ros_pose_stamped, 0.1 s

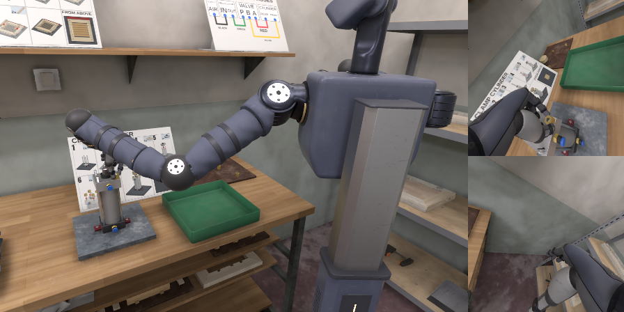R 522 -94 368, 0 0 -100, 100 -7 0, 96, tips 15 -12 123, 21 106 124, 4 106 125, -13 107 122, -28 104 102. L 124 715 232, -1 0 -100, -97 26 1, 6, tips 15 -31 125, 16 -61 126, 6 -43 75, -10 -40 66, -21 -39 59. Camera -750 363 647, 93 -3 -37, -2 -100 4
right_pose: {position: {x: 0.5215, y: -0.0944, z: 0.3683}, orientation: {x: 0.730, y: 0.683, z: 0.001, w: 0.001}}
right_gripper: {position: 0.0960}
right_thumb: {thumb_x: 0.0149, thumb_y: -0.0120, thumb_z: 0.1231}
right_index: {index_x: 0.0211, index_y: 0.1056, index_z: 0.1242}
right_middle: {middle_x: 0.0039, middle_y: 0.1063, middle_z: 0.1253}
right_ring: {ring_x: -0.0125, ring_y: 0.1067, ring_z: 0.1216}
right_little: {little_x: -0.0282, little_y: 0.1044, little_z: 0.1022}
left_pose: {position: {x: 0.1238, y: 0.7149, z: 0.2319}, orientation: {x: 0.609, y: -0.793, z: -0.002, w: 0.002}}
left_gripper: {position: 0.0058}
left_thumb: {thumb_x: 0.0151, thumb_y: -0.0314, thumb_z: 0.1248}
left_index: {index_x: 0.0157, index_y: -0.0609, index_z: 0.1255}
left_middle: {middle_x: 0.0058, middle_y: -0.0434, middle_z: 0.0745}
left_ring: {ring_x: -0.0097, ring_y: -0.0405, ring_z: 0.0662}
left_little: {little_x: -0.0210, little_y: -0.0386, little_z: 0.0590}

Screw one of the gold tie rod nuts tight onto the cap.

right_pose: {position: {x: 0.5216, y: -0.0939, z: 0.3683}, orientation: {x: 0.730, y: 0.683, z: 0.001, w: 0.001}}
left_pose: {position: {x: 0.1237, y: 0.7151, z: 0.2316}, orientation: {x: 0.609, y: -0.793, z: -0.002, w: 0.002}}
left_gripper: {position: 0.0000}
left_thumb: {thumb_x: 0.0186, thumb_y: -0.0630, thumb_z: 0.1108}
left_index: {index_x: 0.0207, index_y: -0.0331, index_z: 0.1119}
left_middle: {middle_x: 0.0063, middle_y: -0.0435, middle_z: 0.0721}
left_ring: {ring_x: -0.0097, ring_y: -0.0404, ring_z: 0.0638}
left_little: {little_x: -0.0205, little_y: -0.0391, little_z: 0.0564}
